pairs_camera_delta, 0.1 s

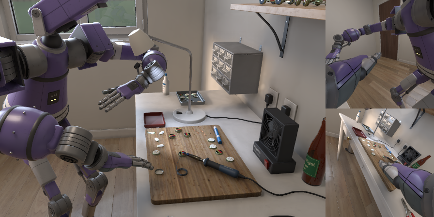R -127 221 745, 5 90 43, 73 -32 60, 30, tips 55 104 74, 27 144 97, 4 153 102, -17 145 98. L -202 -12 1074, -55 72 42, 47 -14 87, 29, tips 56 -103 75, 26 -141 100, 5 -153 102, -18 -145 97. Camera 1316, -1 -92 -40

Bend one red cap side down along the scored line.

R: position x=+0 y=+0 z=+0 grip=+1 thumb thumb_x=+0 thumb_y=-1 thumb_z=+1 index index_x=+0 index_y=+0 index_z=+0 middle middle_x=+0 middle_y=+0 middle_z=+0 ring ring_x=+0 ring_y=+0 ring_z=+0 | L: position x=+2 y=+28 z=-9 rotation rx=-1.8 ry=+3.1 rz=-0.8 grip=+1 thumb thumb_x=-1 thumb_y=+0 thumb_z=+0 index index_x=+0 index_y=-3 index_z=-4 middle middle_x=+0 middle_y=+0 middle_z=+0 ring ring_x=+0 ring_y=+0 ring_z=+0
